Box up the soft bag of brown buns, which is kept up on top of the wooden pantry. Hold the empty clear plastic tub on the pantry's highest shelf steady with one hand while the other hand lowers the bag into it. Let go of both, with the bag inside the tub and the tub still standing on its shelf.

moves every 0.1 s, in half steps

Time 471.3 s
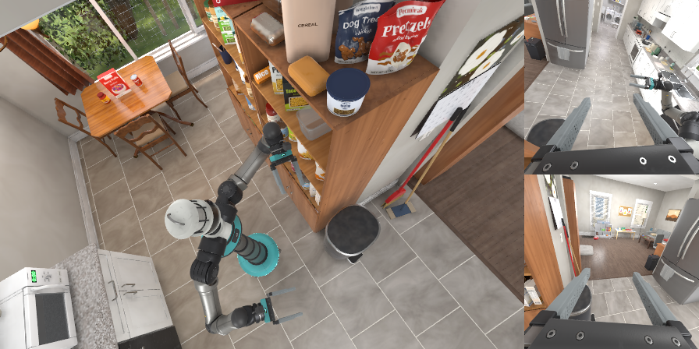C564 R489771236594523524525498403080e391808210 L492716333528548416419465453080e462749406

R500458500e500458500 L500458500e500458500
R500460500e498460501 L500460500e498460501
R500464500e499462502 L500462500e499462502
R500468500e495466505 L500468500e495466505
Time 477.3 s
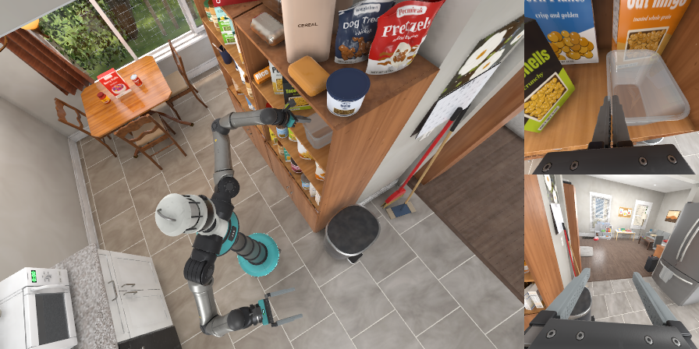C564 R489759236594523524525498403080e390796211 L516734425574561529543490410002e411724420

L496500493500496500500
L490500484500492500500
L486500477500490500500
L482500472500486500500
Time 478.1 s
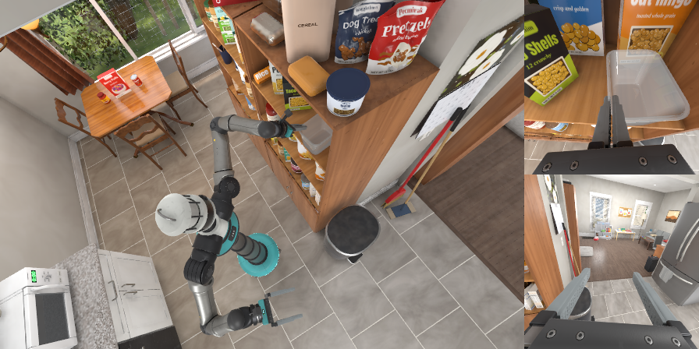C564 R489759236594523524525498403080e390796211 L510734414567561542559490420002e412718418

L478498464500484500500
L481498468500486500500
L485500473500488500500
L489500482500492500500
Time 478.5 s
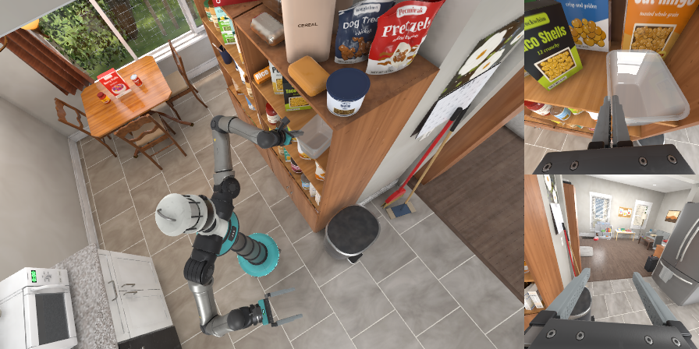C564 R489759236594523524525498403080e390796211 L505734407562561549567491427002e414713416

L493498489500496500500
L497498495
L499500498500500500534
hold
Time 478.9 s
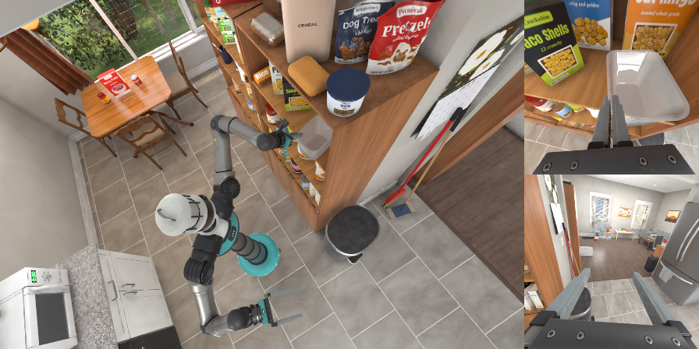C564 R489759236594523524525498403080e390796211 L504734406561562550569491428007e415712415

hold
hold
hold
hold
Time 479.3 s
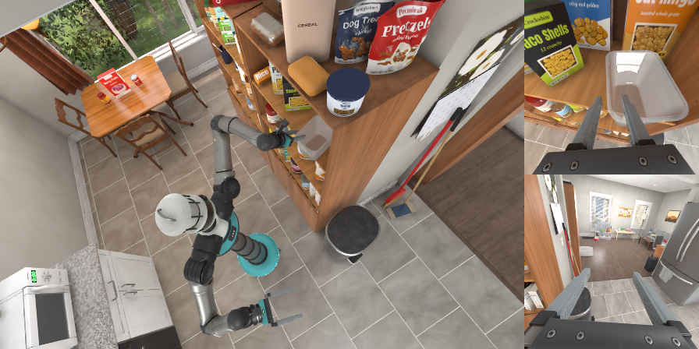C564 R489759236594523524525498403080e390796211 L504734406561561550569491428036e415712415

hold
hold
R514488544501486504496 L496454493501502498500
R527474588502472508492 L492408486503504495500
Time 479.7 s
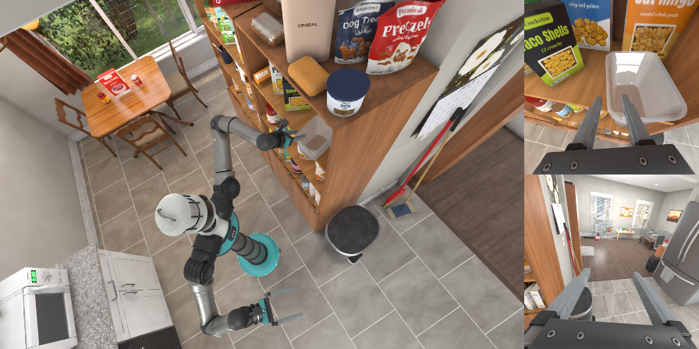C564 R490758240593524528529498404079e393795210 L504730405562561550568491427036e415711414

R532468603503468510500 L495388489
R528470604503470510496 L497388497502502499505
R526470607502472508500 L493386504502504499500
R523472610502476506496e606478526 L486388508503508497514
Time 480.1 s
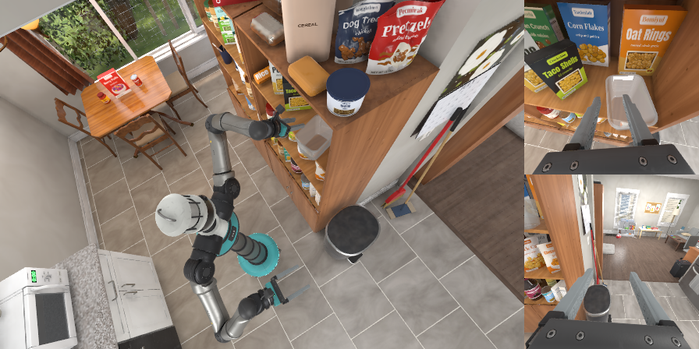C564 R497752262583530548549502413068e413786206 L503706404563559550566491426041e414700407

R520472608501480504500 L480390510507510496500
R519472609503484503496 L478390510509514494510
R516474607503490503500 L478388510511516493500e497482482
R514474606502494501496 L481388515512518491510e507488488
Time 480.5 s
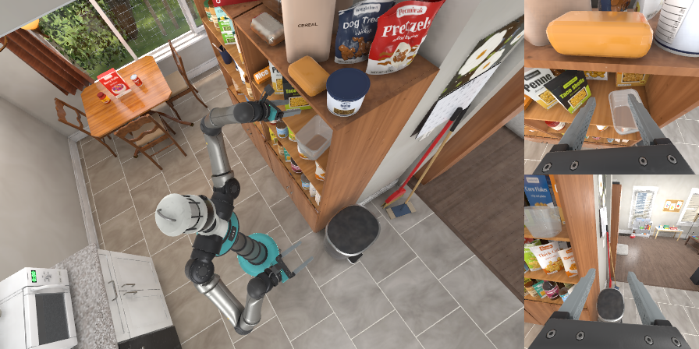C564 R500747282576531557559504419060e434782216 L499685406569555547560493420060e412694402

R514474606 L490392523514518490500e512482482
R516474606500496500496 L500392531514516490510e518474473
R515472604501496502500 L520398538512512491500e540470464
R516472601501496504496 L538412544510506491500e556466454
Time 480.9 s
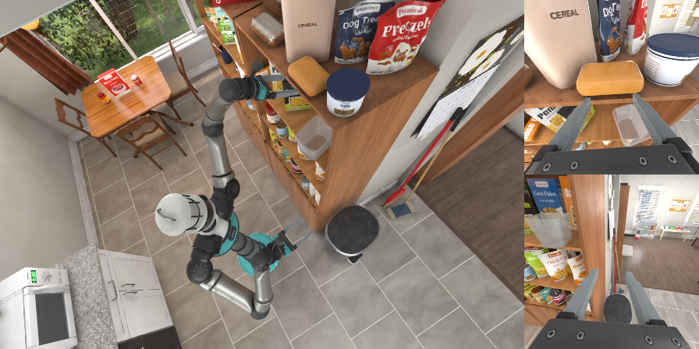C564 R503741305574532559561505421052e451775231 L498661411578546542549497413078e417689396

R521472602501494504500 L552442546509500494500e561474457
R521472602499494502496 L551468544507496496500e560486468
R519470603499494502500 L533488531e539496483
R519468603501494502496 Le514500496
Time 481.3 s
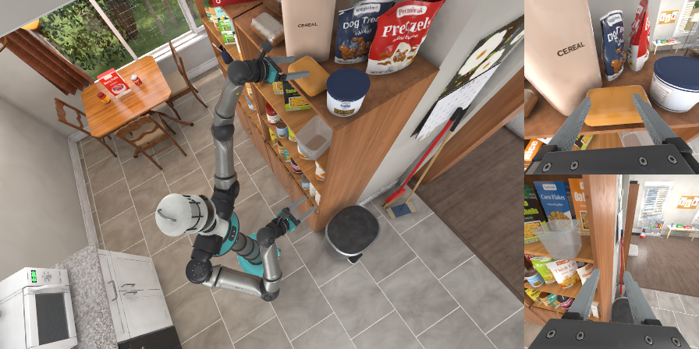C564 R508735329570534562564507424044e461765248 L508650420580541544548500412078e428685389

R519468603501494504500
R518470601501494502496e517448572
R521470602502494501500e512428555 L502500499
R523470602502496501496e507414544
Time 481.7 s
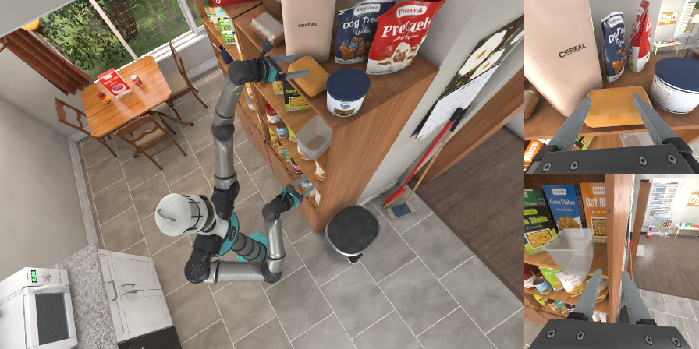C564 R512728352567536565567508426036e465752263 L508650420580540544549500413078e429685389

R520470600502496501500e499404544
R518470599502496499496e491408550
R516474585e485422552
R514478567502498501500e482440548
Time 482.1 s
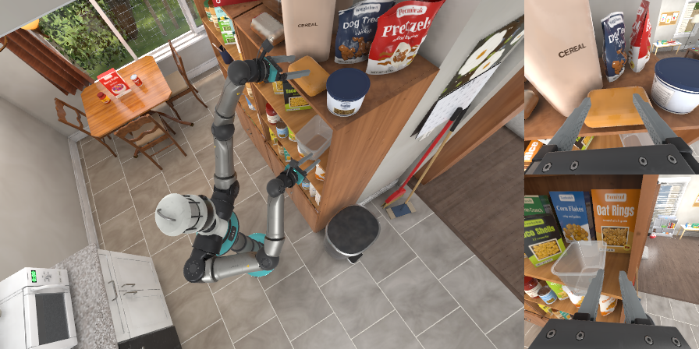C564 R515723371565536566569508428028e463733274 L508650420580540544549500413078e428685389

R510486537e486464526
R503492512502498499500
R501496498
hold
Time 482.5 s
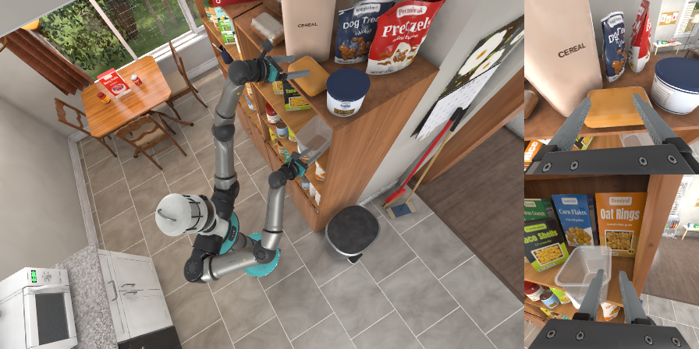C564 R517721378565536567569509428028e462728278 L508650420580540544549500413078e429685389

hold
hold
R504504507500498500500 L511506503497500505500
R508510514500496500500e498496507 L522512505494500508500
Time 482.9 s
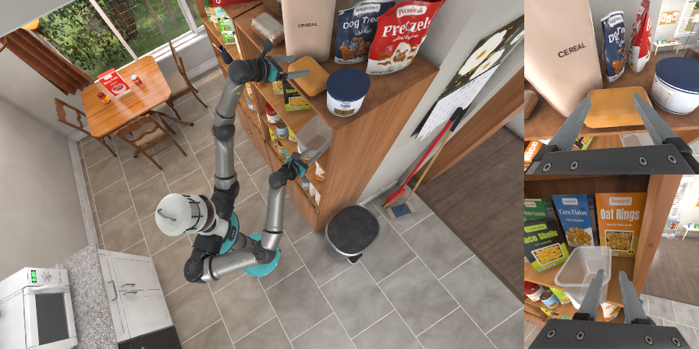C564 R517721378564536568570509429028e462729278 L509650421579542544549500413078e430685387

R511512518500496500500e496492509 L528510505496500509500
R514516521500496500500e497498513 L529520507496500509500e555498467
R511526526501492502500e496496516 L529536507494500510500e544508488
R511530526500492500500e492486510 L525546510494500510500e519516518
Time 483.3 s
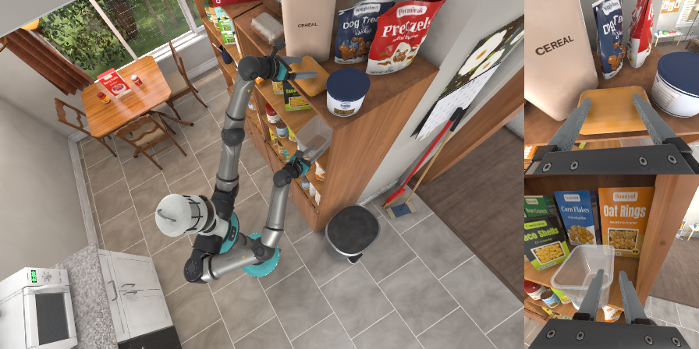C564 R520726383561536570573510432028e461728281 L515655422576549542548500412078e440685382

R510526520500496500500e493480506 L515540509e493518545
R505518511500498500500e495486503 L505534505499500502500e484522550
R503512505e500496500 L505530503e487518539
R507508502e501500498 L509524504e494512524
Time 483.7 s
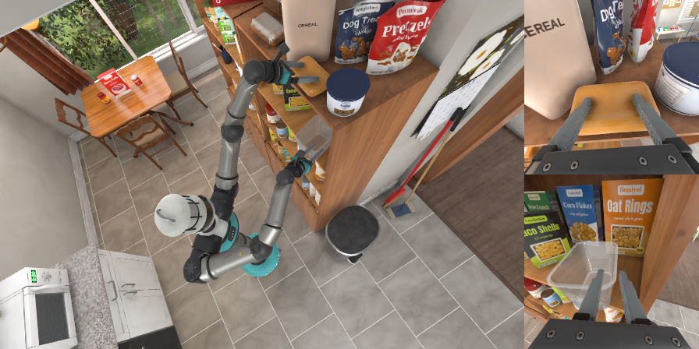C564 R520729385560536572574510434028e460725282 L516660422576550542548500412078e438688390

L510520506
R502504501
R501502502500500500491 L505516505497500505491
hold
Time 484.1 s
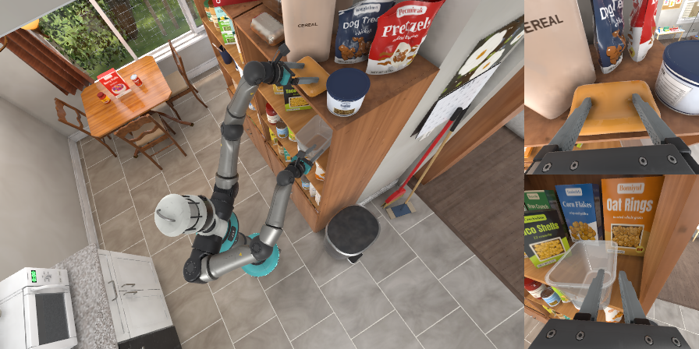C564 R521730385560536572574510434022e460725282 L516661422576550542548500412073e437689391

R504500501500500500491 L510514506499500504491
L508514506
R503502503500500500494 L505514505497498503491
R503502503
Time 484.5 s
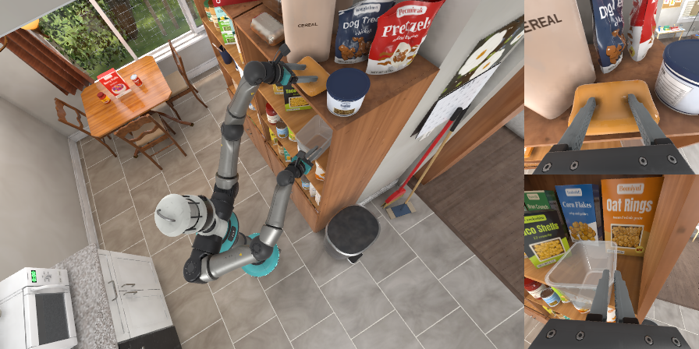C564 R521730385560536572574510434009e460725282 L516661422576550542548500412061e437689391

R503502503500500500497 L507514504499500502491
hold
L506512507499500502491
hold
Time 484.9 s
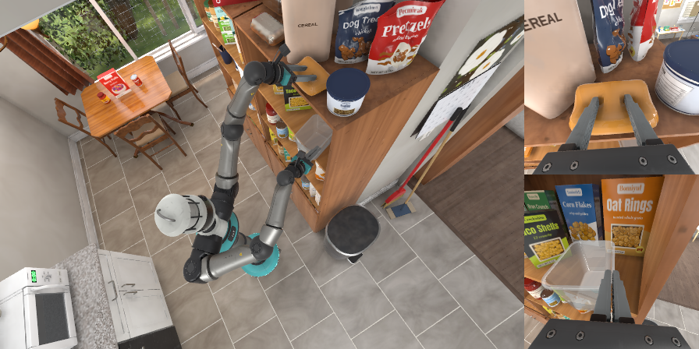C564 R521730385560536572574510434002e460725282 L516661422576550542548500412047e437689391

L507512504499500502491
hold
L505512505499500504491
hold
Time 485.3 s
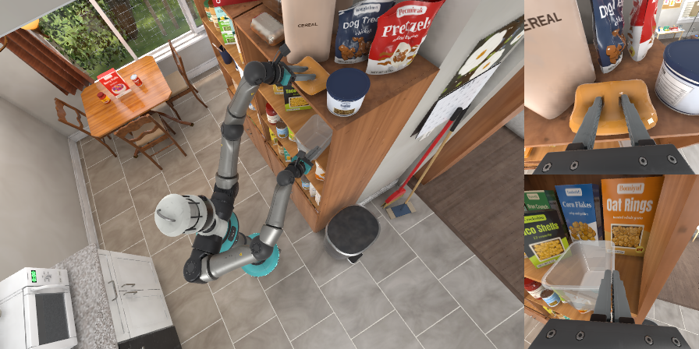C564 R521730385560536572574510434002e460725282 L516661422576550542548500412034e437689391

L505510505499500502491
hold
L505510505499498502491
hold
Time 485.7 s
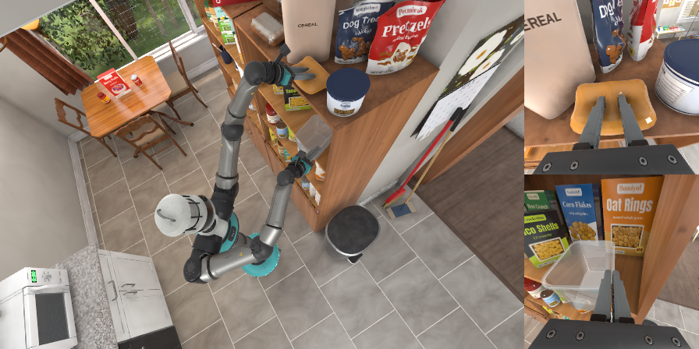C564 R521730385560536572574510433002e460725282 L516661422576551542548500412025e437689391

L505510505499500502491
hold
L503508505499500502491
L501496504
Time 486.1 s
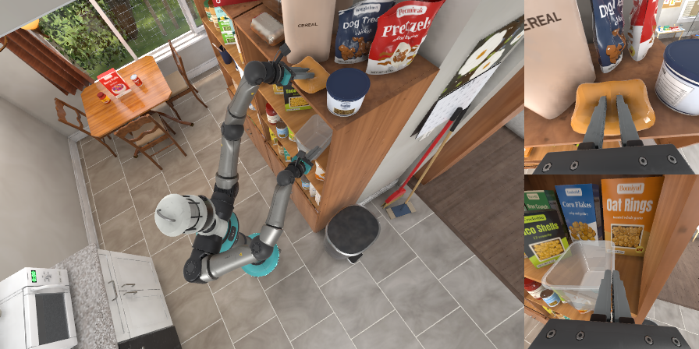C564 R521730385560536572574510434002e460725282 L516661422576551541548500412018e437689391

L498478501500500500500
L490462494502500493492
L480452489507500488500
R500500500500500500500 L479464491
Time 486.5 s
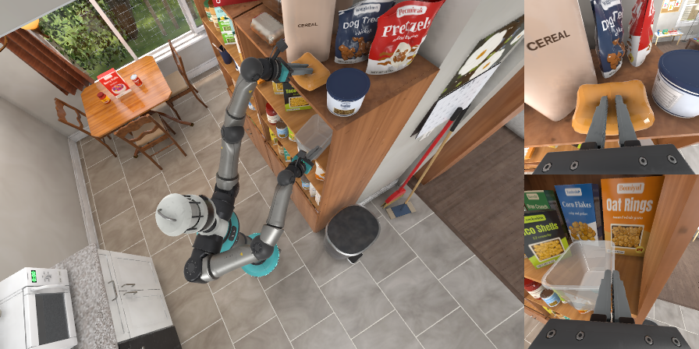C564 R521730385559536572574510434002e460725282 L515656421577549542548499412014e437686386

L489484497
L502496499500500500494
R502500499
L500500500
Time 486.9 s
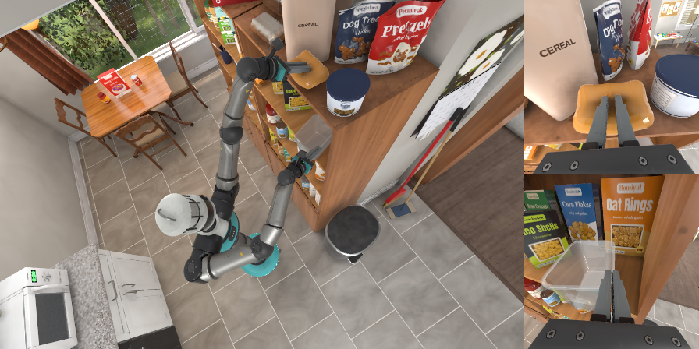C564 R521730386559536572574510434002e460725282 L514653421578546543548500412012e437685384

hold
L498500501500498500495
hold
L502498499500500500492
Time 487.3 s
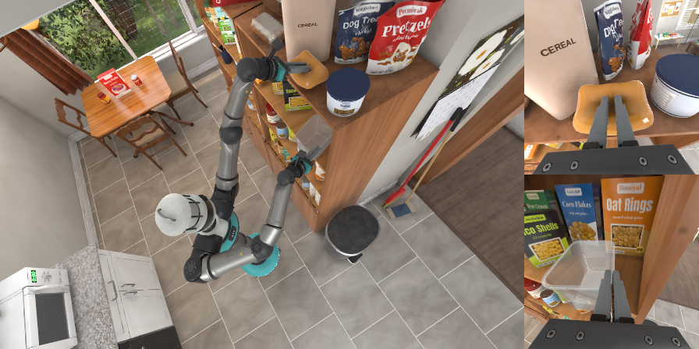C564 R521730385559536572574510434002e460725282 L513653421577546543549500413011e437685384

L496498499
L469492494504506501497
L437484488507510502500
L413488476506516507497
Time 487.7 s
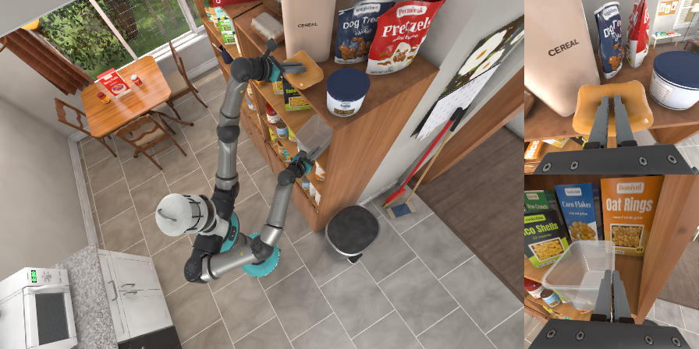C564 R521730385559536572574510434002e460725282 L509652420578546542546502411009e432685387

L407498461506520513500
L423524444507524517500e456518538
L445552432508528521500e470532551
L462574436510528520500e476542556
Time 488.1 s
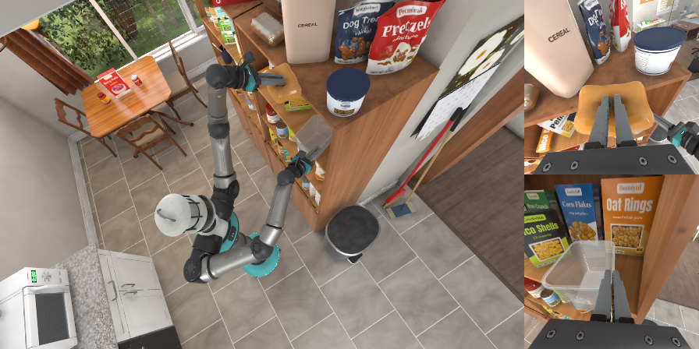C564 R521730385560536572574510434002e460725282 L492654410580551533532511406008e422689395

L474588441510528520500e472544551
L492598453511530520500e472546549
L508602467511530520500e477546545
L531600484513530519500e486546539
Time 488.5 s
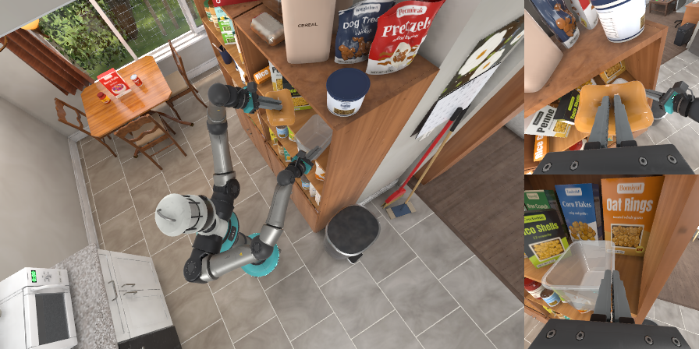C564 R521730385559536572574510434002e460725282 L488676398577560521507524403008e416699406

L549596497517530516500e501544535
L562586508518530512500e523546531
L570574515519530509500
L573572518519530509500
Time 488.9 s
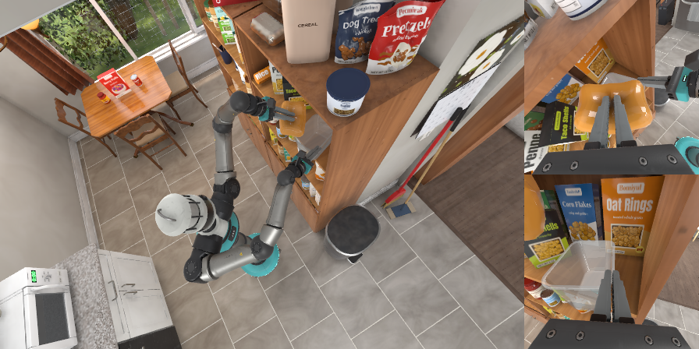C564 R521730385559536572574510434002e460725282 L500694400574566512483536408008e420709413

L573574516519530509500
L571576516519530507500
L567578517519528507500
L561582513517528510500
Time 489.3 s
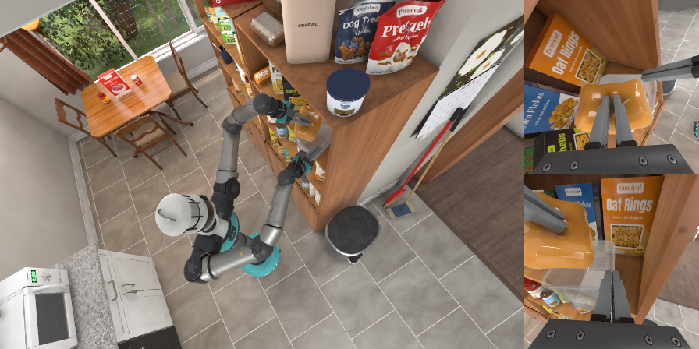C564 R521730385559536572574510434002e460725282 L515711403572569506462546420008e428718417

L555582504514528515500
L541578497509524518500
L524570489503520520500
L510560489501516518500
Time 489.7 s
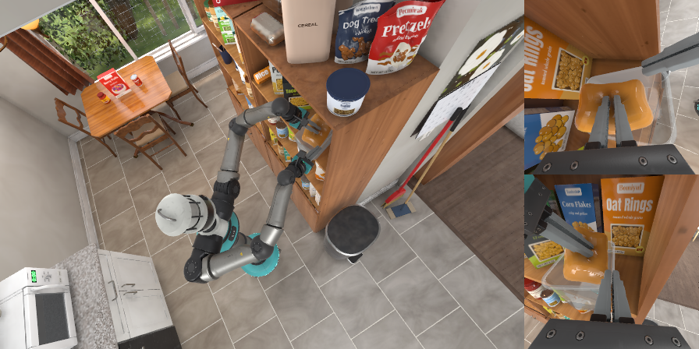C564 R521730385559536572574510434002e460725282 L524726403564577499444546431008e434721417

L504552493500514516500
L501546498502510514497
L500542500501508512497
L498536501501508510497
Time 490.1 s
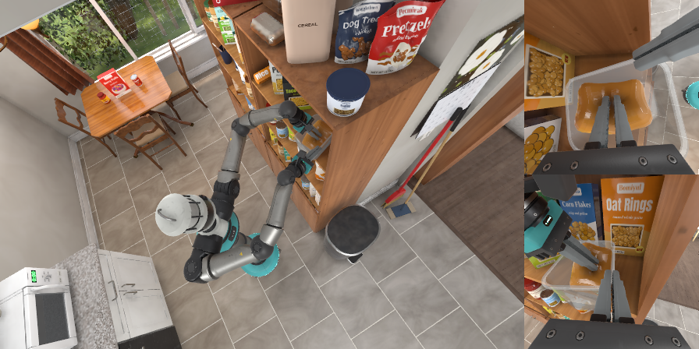C564 R521730385560536572574510433002e460725282 L525738402554584494432539438008e436723417

L499534502501508510497
L501534502501506510497
L501532502500506508497
L500520500499504504497
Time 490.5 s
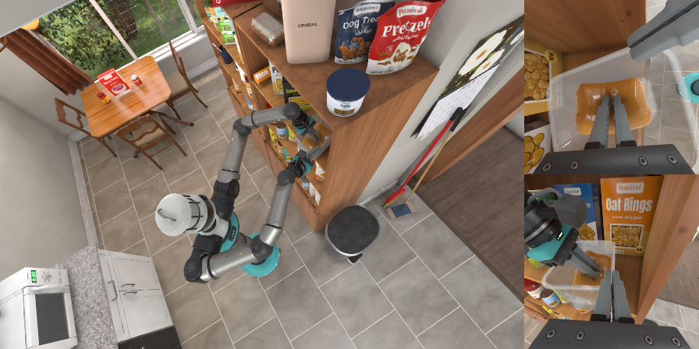C564 R521730385560537571574510433002e460725282 L525745403547588492427534442008e437724417

L500510500499502502497
L501504498501500502497
L501502498501500502497
L501502498500500500500
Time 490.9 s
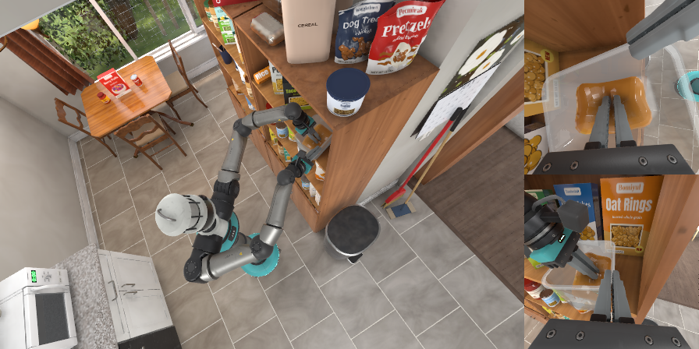C564 R521730385560537571574510433002e460725282 L525746403546588492426533442008e438724417

L500502500500500500497
hold
L500500500
hold
